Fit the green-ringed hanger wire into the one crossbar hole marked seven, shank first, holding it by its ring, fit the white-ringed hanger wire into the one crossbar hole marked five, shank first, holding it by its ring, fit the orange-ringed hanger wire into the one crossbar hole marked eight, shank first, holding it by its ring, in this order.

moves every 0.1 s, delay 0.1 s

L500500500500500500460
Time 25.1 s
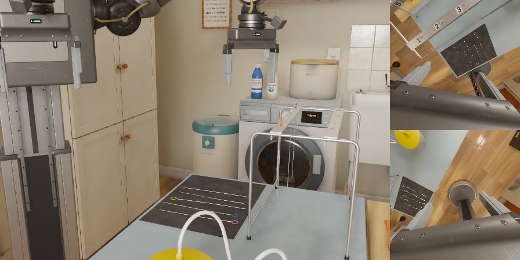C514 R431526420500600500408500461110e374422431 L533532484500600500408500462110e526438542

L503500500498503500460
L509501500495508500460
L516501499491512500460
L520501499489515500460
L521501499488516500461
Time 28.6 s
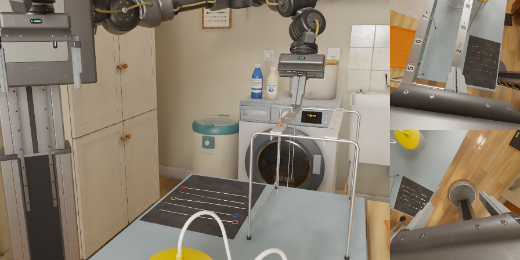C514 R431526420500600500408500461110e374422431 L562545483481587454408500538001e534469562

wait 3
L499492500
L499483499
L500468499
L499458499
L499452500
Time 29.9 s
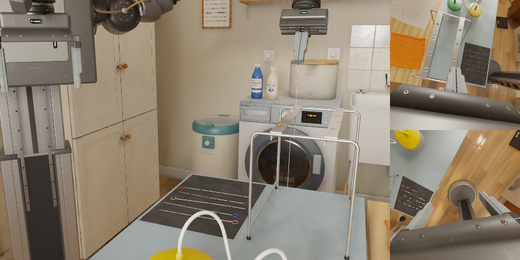C514 R431526420500600500408500461110e374422431 L562516483481587454408500538000e528451561

L499454500
L500458499
L502466491
L505475479
L509487463
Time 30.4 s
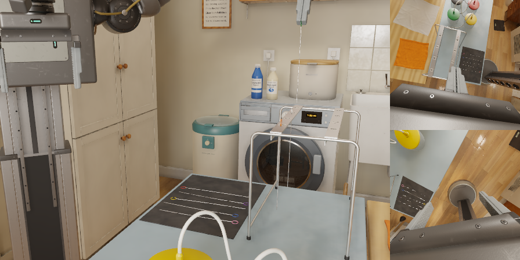C514 R431526420500600500408500461110e374422431 L562494482481587454408500538000e522437555

L512495451
L514500444
L514501443
L513500445
L512501450
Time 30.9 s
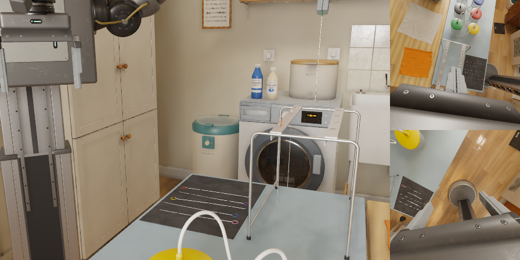C514 R431526420500600500408500461110e374422431 L568491459480587455408499539000e524434531

L509505463
L506510478
L503512491
L502511498
L501507501
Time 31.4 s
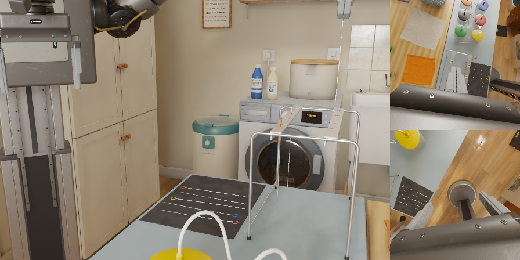C514 R431526419500600500408500461110e374422431 L572495443480587455408499539000e526439514

hold
L499500499
hold
hold
L500501501
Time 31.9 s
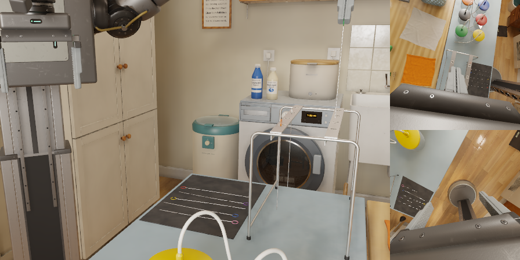C514 R431526420500600500408500461110e374422431 L572496443481587454408500538000e526440515

L500502501
L500504500
L500505499
L500506499
L500505499
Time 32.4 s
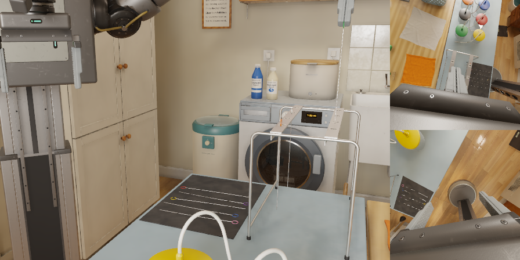C514 R431526420500600500408500461110e374422431 L572498443481587454408500538000e527440515

L500505500
L500505501
L499504501
hold
hold
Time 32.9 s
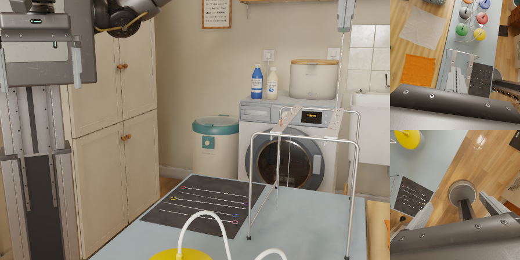C514 R431526420500600500408500461110e374422431 L572500443481587454408500538000e528442516

hold
L500508500
L500519499
L499533499
L500543499
L500549500
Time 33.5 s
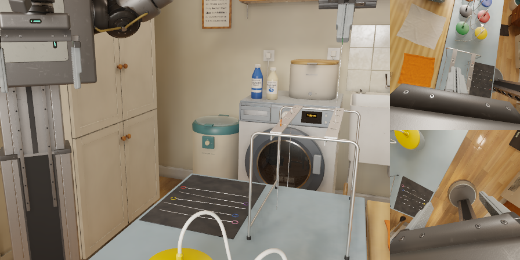C514 R431526420500600500408500461110e374422431 L572507443481587454408500538000e530445517

L500550500
L499549500
L499549501
L500546501
L500540501
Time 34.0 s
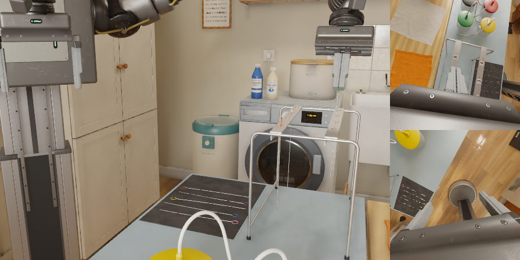C514 R431526420500600500408500461110e374422431 L572532443480587454408499539000e535457519

L500529501
L500518501
L500508500
L499504501500500500524
L499501500
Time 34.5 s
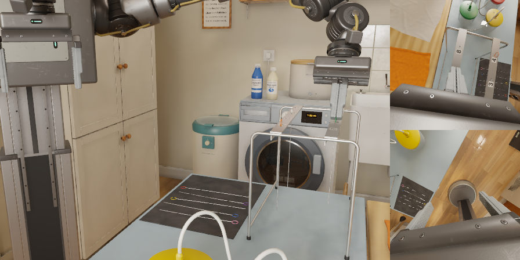C514 R431526420500600500408500461110e374422431 L572545443480587454408500539000e537464519

hold
L500500500
hold
hold
hold
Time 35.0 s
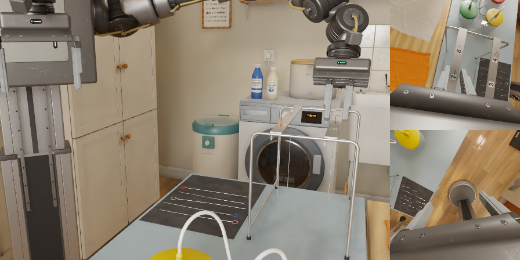C514 R431526420500600500408500461110e374422431 L572546443480587454408499539024e537465519

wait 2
L500493500
L499486501
L496478506
L490476514
L482482527
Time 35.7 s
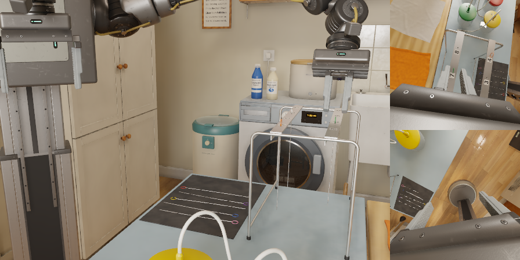C514 R431526420500600500408500461110e374422431 L571540444480587454408499538024e537462520

L475492538
L472498544
L472500544500501500500
L476503536
L481506526
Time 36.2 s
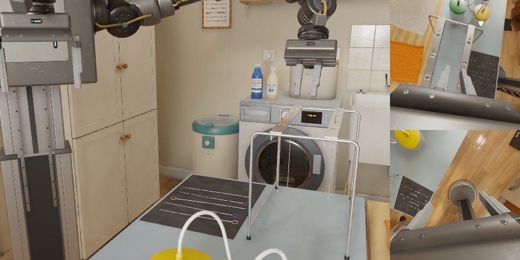C514 R431526420500600500408500461110e374422431 L560536463481586453408500539024e536461544

L489509514
L495510506
L499508502
hold
L500500500
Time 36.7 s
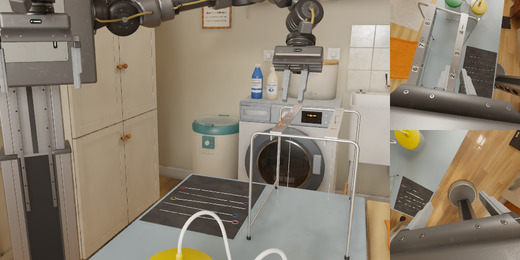C514 R431526420500600500408500461110e374422431 L556540468480587454408500539024e536468554

hold
hold
hold
L500506500
L500512500
L500514500
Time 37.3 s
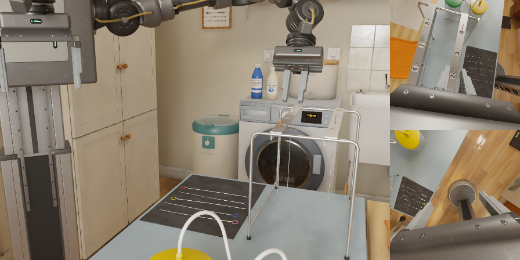C514 R431526420500600500408500461110e374422431 L556541468481587454408500539024e536468553

L500512500
hold
L499503501
hold
L499500500500500500476
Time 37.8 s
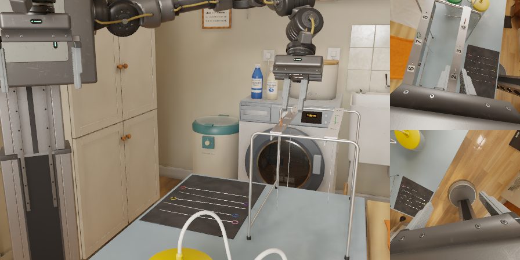C514 R431526420500600500408500461110e374422431 L556545468480587454408500539024e537470553

hold
hold
L500500500
hold
hold
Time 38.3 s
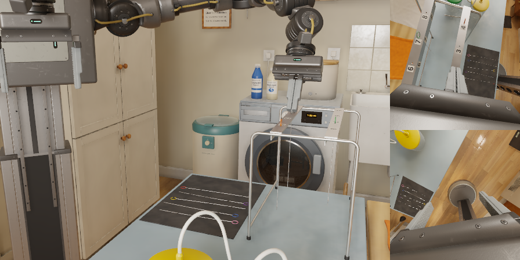C514 R431526420500600500408500461110e374422431 L556545468480587454408500539001e537470553

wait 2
L499492500
L499483499
L499468499
L499458498
L499451499
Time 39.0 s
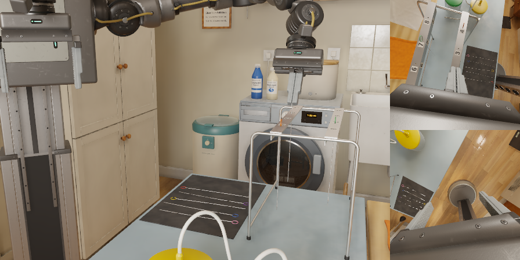C514 R432526420500600500408500461110e374422431 L556540468480587454408500539000e536467554

L499451499
L499452500
L500453500
L500452500
L500451501
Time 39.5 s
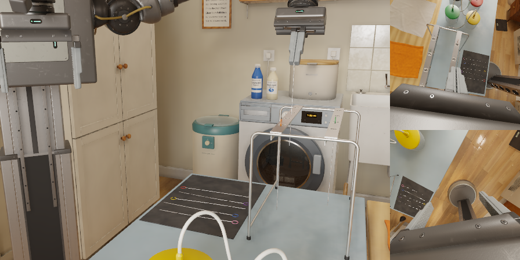C514 R431526420500600500408500461110e374422431 L555516468481587454408500539000e532454553

L500453501
L501458501
L509466502
L521475504
R500500500 L538487506
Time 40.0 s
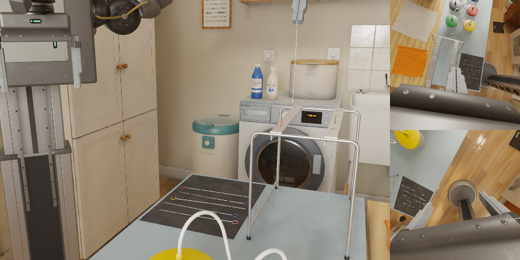C514 R431526420500600500408500461110e374422431 L557494468481587454408500539000e526440549

L550496508
L555501509
L552502508
L538506506
L523510504
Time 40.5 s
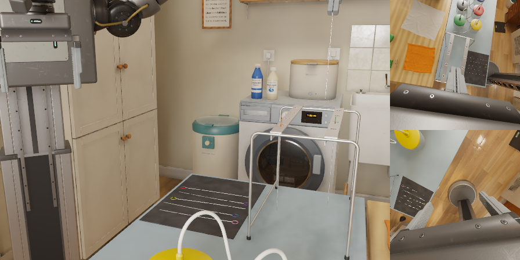C514 R431526420500600500408500461110e374422431 L579491472480587454408499539000e526437528

L510513503
L503513503
L500508501
hold
hold
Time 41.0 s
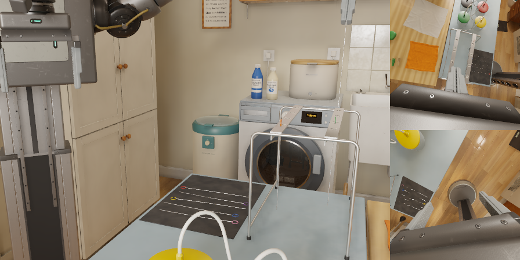C514 R431525420500600500408500461110e374422431 L585496474480587454408500539000e529442524

hold
hold
hold
hold
L500500501
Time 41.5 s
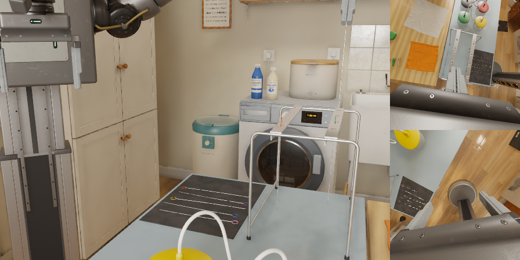C514 R431526420500600500408500461110e374422431 L585496473480587454408500539000e529442524

hold
hold
L499499500
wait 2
L500501500
L500503500
L500505500
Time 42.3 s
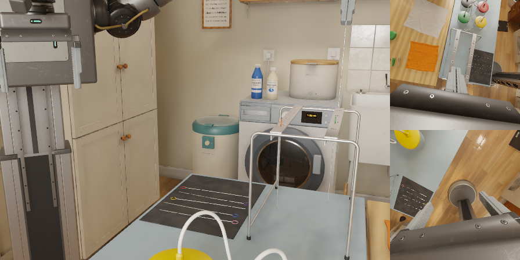C514 R431526420500600500408500461110e374422431 L585496474480587454408500539000e529442525

L500505500
L500505500
L500505500
L500505500
L500505500
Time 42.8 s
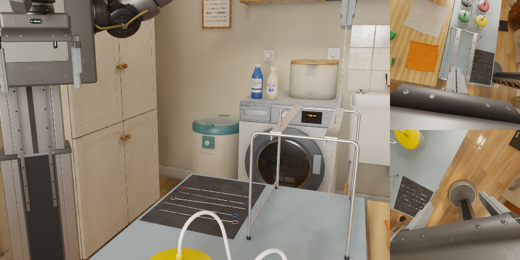C514 R431526420500600500408500461110e374422431 L585499474480587454408500539000e529443525

L499504500
hold
hold
hold
hold
hold
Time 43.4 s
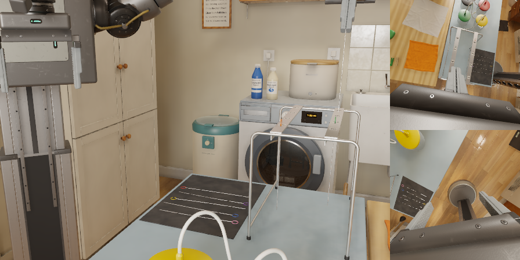C514 R431526420500600500408500461110e374422431 L585501474480587454408500539000e530443526

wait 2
L500508499
L499518498
L499533498
L499543499
L500550500
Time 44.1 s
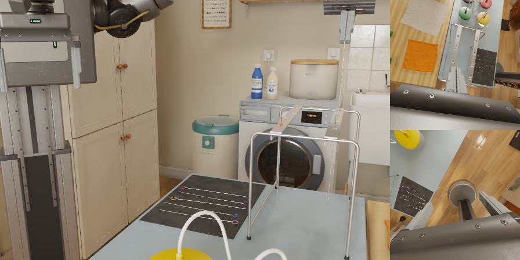C514 R431526420500600500408500461110e374422431 L585509473480587454408500539000e531446528

L500550500
L500550501
L499548501
L499546501
L500540501
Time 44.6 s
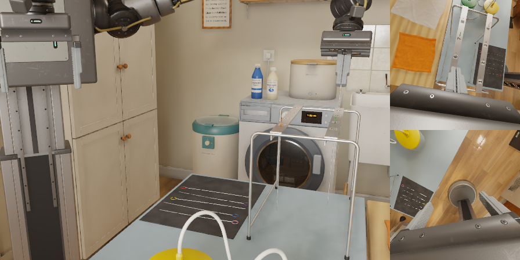C514 R431526420500600500408500461110e374422431 L585534473480587454408499539000e537459534

L500529501
L500518501
L499509501
L499504500500500499523
hold
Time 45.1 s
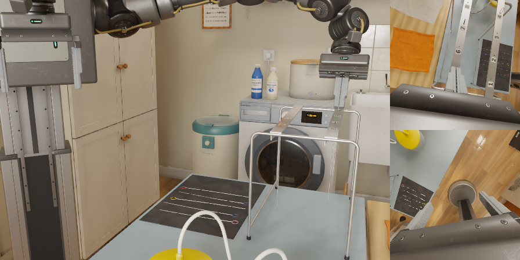C514 R431526420500600500408500461110e374422431 L585545473480587454408500539000e539467535

L500500500500500500500
hold
hold
hold
hold
